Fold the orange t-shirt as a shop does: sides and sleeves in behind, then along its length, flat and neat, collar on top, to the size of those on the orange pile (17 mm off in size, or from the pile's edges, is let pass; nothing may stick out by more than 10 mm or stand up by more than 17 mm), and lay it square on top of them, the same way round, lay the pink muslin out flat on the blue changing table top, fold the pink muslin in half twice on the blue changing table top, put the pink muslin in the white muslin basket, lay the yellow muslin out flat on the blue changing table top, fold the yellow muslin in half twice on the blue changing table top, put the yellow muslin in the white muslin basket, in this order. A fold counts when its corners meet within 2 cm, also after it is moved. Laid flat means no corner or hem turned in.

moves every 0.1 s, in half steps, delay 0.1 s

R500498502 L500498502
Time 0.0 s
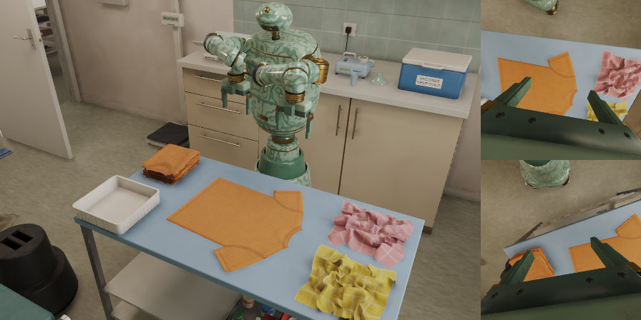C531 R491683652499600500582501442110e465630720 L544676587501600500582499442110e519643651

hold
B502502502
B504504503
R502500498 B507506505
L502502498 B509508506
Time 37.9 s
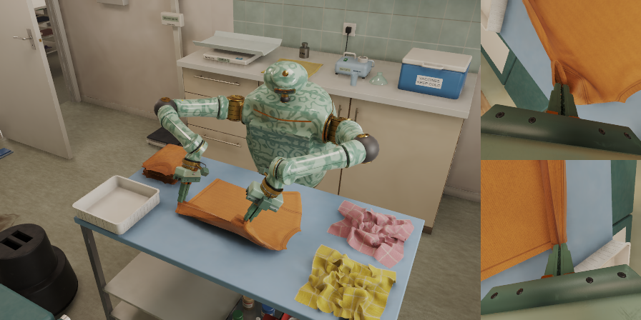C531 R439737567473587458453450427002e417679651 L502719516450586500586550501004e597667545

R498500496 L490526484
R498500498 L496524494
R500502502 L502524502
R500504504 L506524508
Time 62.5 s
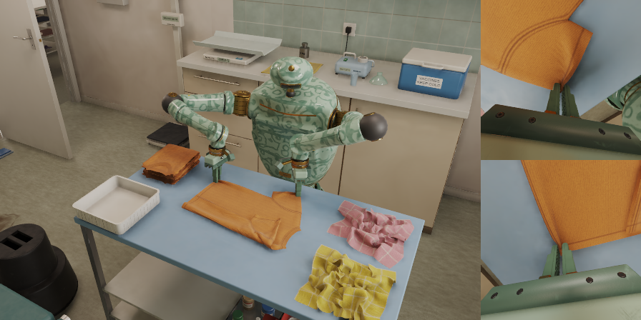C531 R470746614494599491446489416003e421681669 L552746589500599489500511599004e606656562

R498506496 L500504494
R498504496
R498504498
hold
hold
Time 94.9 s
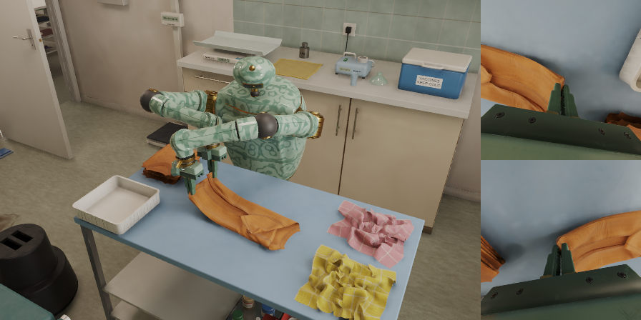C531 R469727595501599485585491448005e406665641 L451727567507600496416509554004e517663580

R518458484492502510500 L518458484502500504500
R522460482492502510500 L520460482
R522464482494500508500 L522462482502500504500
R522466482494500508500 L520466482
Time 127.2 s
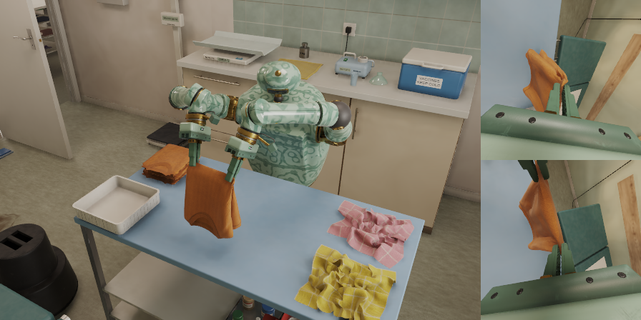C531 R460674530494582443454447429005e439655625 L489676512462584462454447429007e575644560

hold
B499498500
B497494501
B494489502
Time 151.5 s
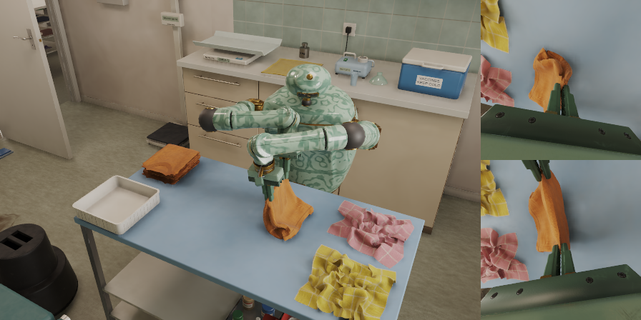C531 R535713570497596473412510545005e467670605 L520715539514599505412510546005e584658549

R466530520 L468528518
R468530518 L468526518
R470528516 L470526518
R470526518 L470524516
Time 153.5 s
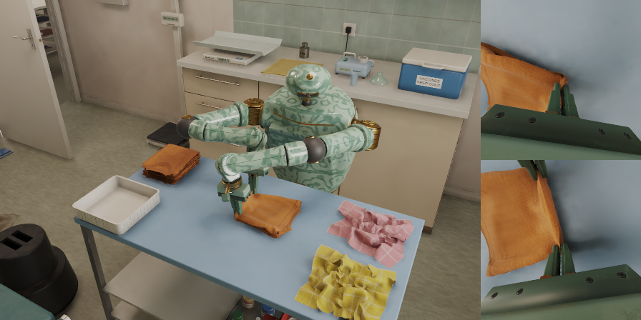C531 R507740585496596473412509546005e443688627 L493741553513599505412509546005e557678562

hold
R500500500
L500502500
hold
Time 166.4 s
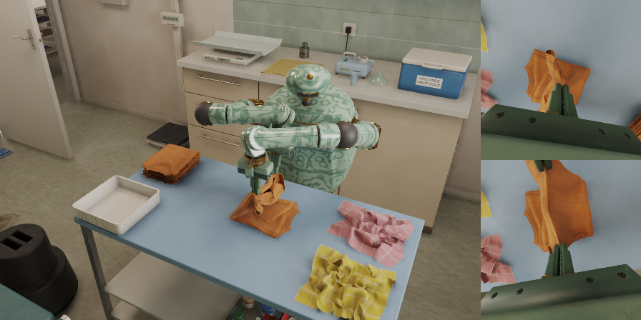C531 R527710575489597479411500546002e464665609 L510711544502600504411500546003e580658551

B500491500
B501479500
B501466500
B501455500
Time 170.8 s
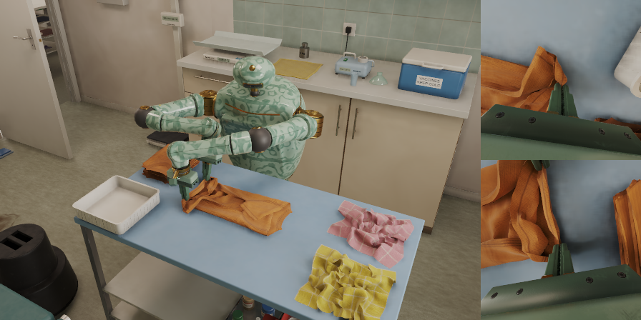C531 R459742611489597478411500546002e396686646 L442742578503600504411500546003e512678581

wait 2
R500502502 L502504502
R500508502500500500510 L500508502502500502510
R498510502500500500508 L498510502502500502508
R496508502500500502510 L496508502502500502517
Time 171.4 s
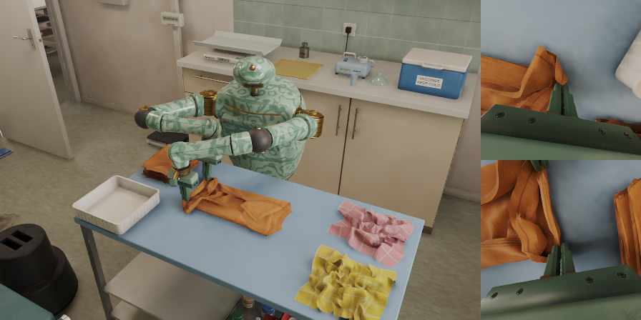C531 R459743611489597479411500546012e396686646 L442743578502600505411500546005e513678581

R492506504 L492504506502502504500
R488502508 L488502508502500506500
R484500510 L484500510504500508500
R482498512 L480500512506500510500
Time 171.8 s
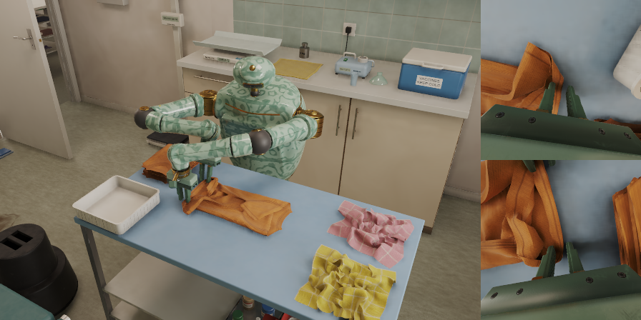C531 R457744612488597479411499546022e395687647 L440745579500600506411497546022e512680580

R480498512 L480498512506500512500
R480498512 L480498510504500512500
R482498510 L482498510504500508500
R482496510500500500503 L482496512502500504503
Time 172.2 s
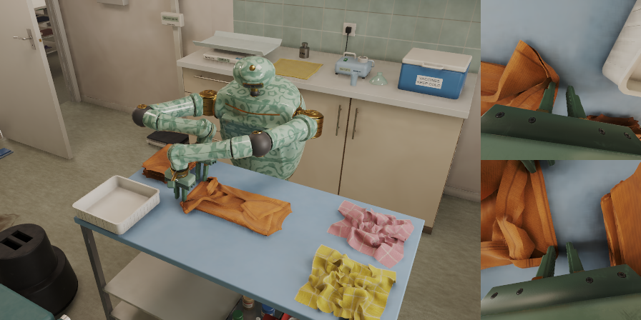C531 R453744614488597478411500546022e392687652 L436745581492599510412488546022e512682580

R486486508 L486486508
R492472506 L494472504
R502456500 L502456500
R510444496500500500503 L510444498500500500503
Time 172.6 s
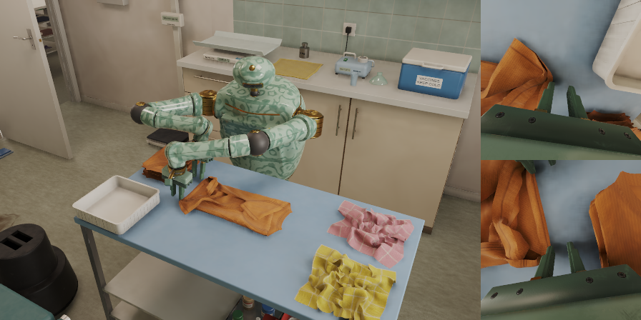C531 R450741616489597478411500546025e390685656 L433742583490599511412486546025e511681582

R520438492 L520436492498500496500
R526438488 L526436488496500492500
R528450486 L528450486494500490500
R526466488 L524466488494500488500
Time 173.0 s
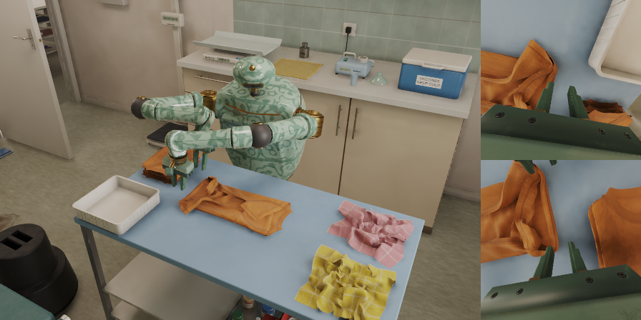C531 R453729614489597478411500546028e392678653 L437729581493599510412489546028e513673582

R516484494 L516482494
R506494498500500500503 L506494500500500496503
hold
hold
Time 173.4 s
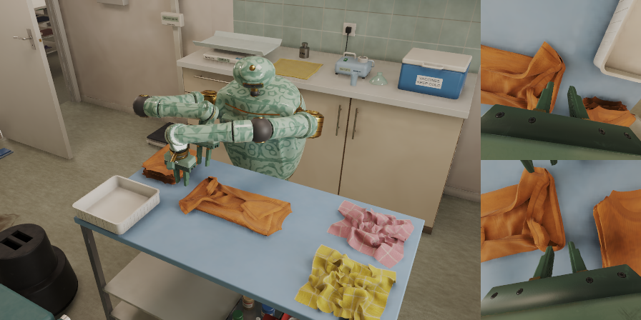C531 R457724612489597479411500546031e395675650 L440725579498600507411495546028e513669583

hold
L500498500498500500503
hold
hold
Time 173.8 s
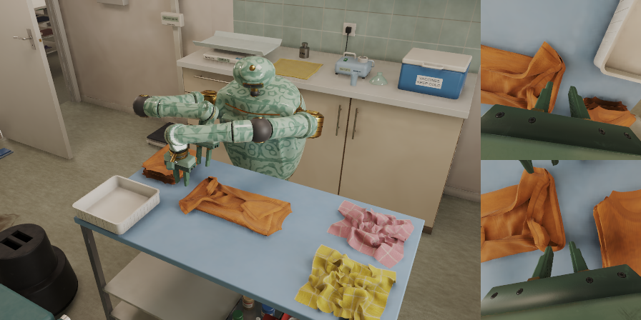C531 R457724612489597479411500546031e395675650 L440725579499600507411496546031e513669583

L502498502
hold
hold
hold
R502498500500494500500 L502500498500502500500
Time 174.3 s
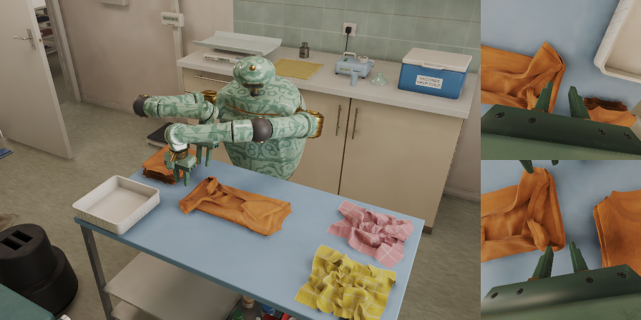C531 R457724612489597479411500546031e395675650 L440725579499600507411496546031e513669583

R504498500502488500500 L502500496500504500500
R506498500504482502500 L502500494500504502500
R506498500504480502500 L502500494500506502500
R508500500504480502500 L504498494500506500500
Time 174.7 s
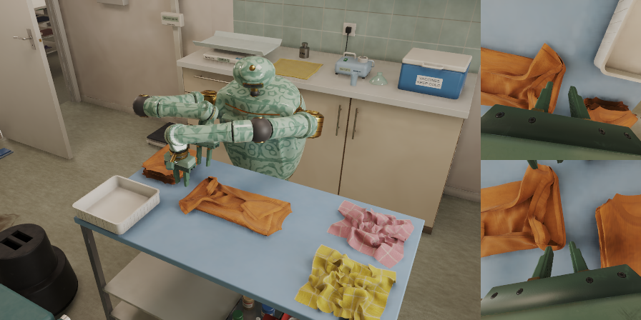C531 R457724612490597479408499539031e395674650 L440725578498600507412495548031e513669583

R506500500504478502500 L504500494498506500500
R508500498504476502500 L504500492498506500500
R508500498504474502500 L504500490498508500500
R510500498504474502500 L502500490498508500500
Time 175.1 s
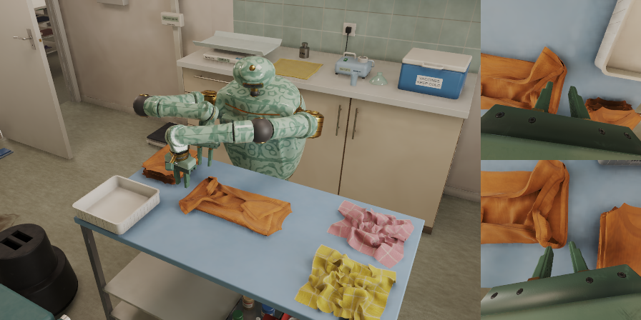C531 R459724612492598481402496521031e396674649 L441725576498600506415496552031e514669582

R510500498504472502500 L502502490498508502500
R510500496506470502500 L504502490500508502500
R510500496506470504500 L504502490500508500497
R510500496506468504500 L504504488498508500500
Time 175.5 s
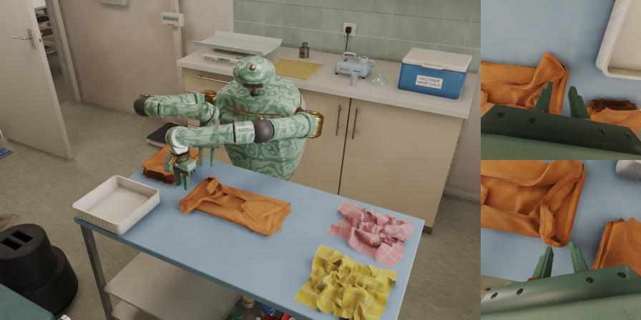C531 R461725611494598483400494502031e397673648 L441725574498600506418495557031e514669582

R510500496506468502500 L504504488498510502500
R510500494506468502500 L504504488498510502500
R510502494506468502500 L504504488498510500500
R512502494506466502500 L504504488498508500500
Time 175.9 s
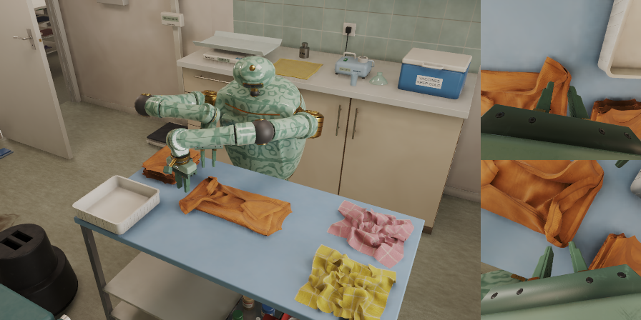C531 R463725610495599486403492478031e399672646 L442727572498600505422495563028e515670581

R512502494504466504500 L504504488498508502500
R510502494504468504500 L504506488498510502500
R510502492506468502500 L504506490500510500500
R510502492506468502500 L502506490500508500500
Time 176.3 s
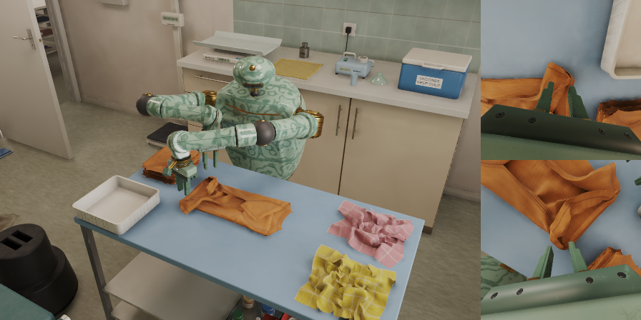C531 R465726608496599489411491455031e401671644 L443728569497600503427496568028e515671580

R510502492506470502500 L502506490498508502500
R510504492504470500500 L504508488498508502500
R510508492504470500500 L504510490500508500500
R508514494506472498500 L502514490502508500500
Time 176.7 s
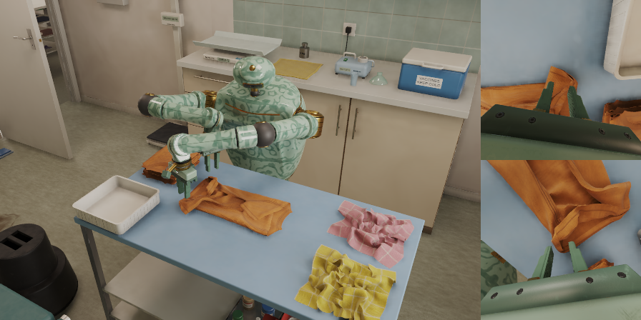C531 R467726606497600493424493435031e403670642 L443730566497600503431496572028e516672579

R508516492506474498500 L502516492500508502500
R508516492504476498500 L502516490500506502500
R510516492504478500500 L504516492500506502500
R508516494504480500500 L502516494500506500500
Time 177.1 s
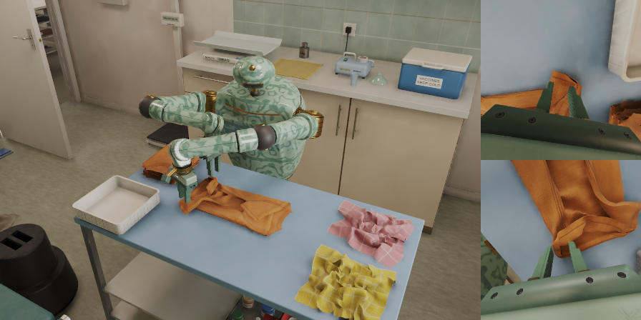C531 R469730604499600497439497421031e405671640 L444733564497600504435495576028e516674579

R508514494502480498500 L502514494500504500500
R506512494502482498500 L500512494500504500500
R504510496502486500500 L502510494500504502500
R504506498502492500500 L502506498
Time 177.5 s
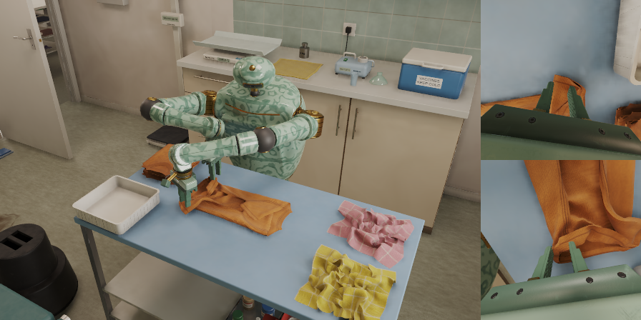C531 R470733603500600499451499413031e406673638 L444736563497600504438495578028e516676578

hold
hold
hold
R500504502 L500502500
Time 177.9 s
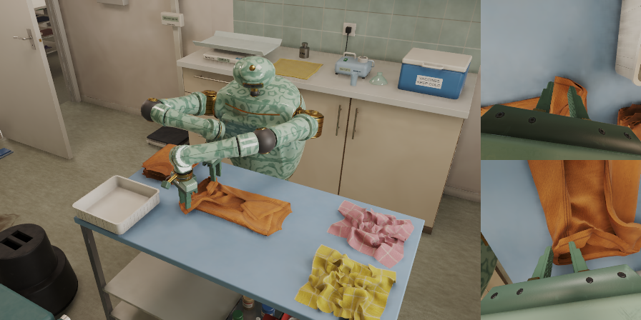C531 R470734602500600500454500411031e407673637 L444737562496600504439494579028e516677578

R500510502 L502506500
R500514502 L502510500
R502514500500500500497 L502512500
R500516502500500500497 L502514500500500498500
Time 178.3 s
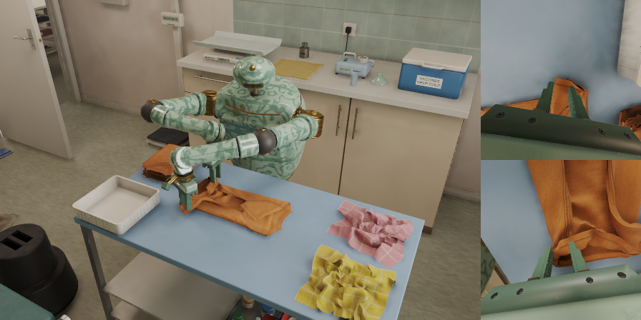C531 R470737602500600500454500411028e406675637 L444740562496600504439494579028e516678577

R500518502 L502514500
R500518502 L502514500
R502518502 L502514498
R500514502 L502512498
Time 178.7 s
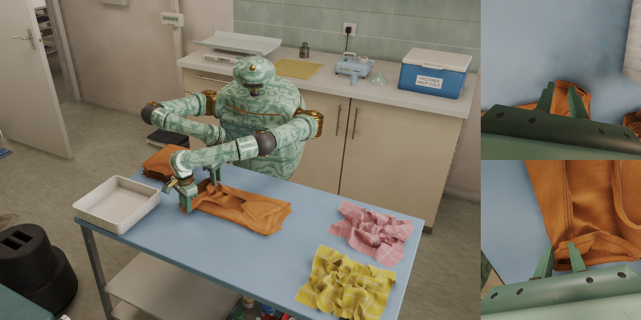C531 R470740603500600500454500411028e406677636 L445743562497600505439495579028e516680577

R500510500 L502508500
R500506500
hold
hold
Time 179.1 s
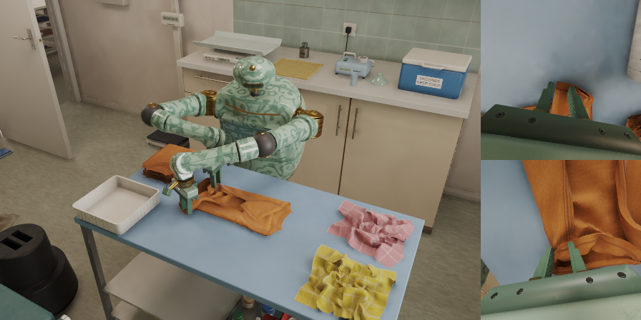C531 R470743602500600500454500411028e406678636 L445744562497600505439495579028e516681577

R500498502500500500493
hold
hold
hold
R502500502498500500494
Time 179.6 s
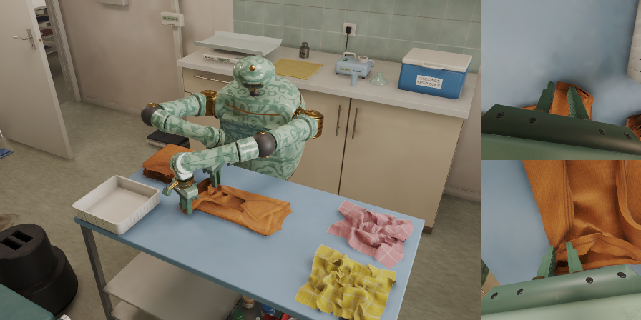C531 R470742603500600500454500411021e406678636 L445744562497600505439495579028e516681577

hold
hold
R500498500
R500498500500500500495
